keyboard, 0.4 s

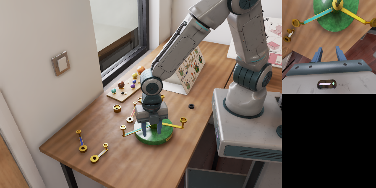R 20 626 630, 0 100 0, 98 0 20, 45. Base. Camera 758, -2 58 81, 100 3 0

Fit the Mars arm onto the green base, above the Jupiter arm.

> f17
